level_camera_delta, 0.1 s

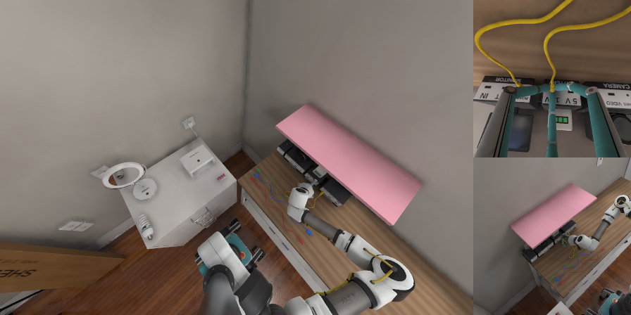R 464 956 309, 59 68 43, -30 -31 90, 11, tips 0 -10 198, 10 6 198, -11 7 200. Base. Camera 1759, 0 88 47, 100 0 0

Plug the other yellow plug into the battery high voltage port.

R505500503505505503489t500509497i492488495m500500500 B500500500
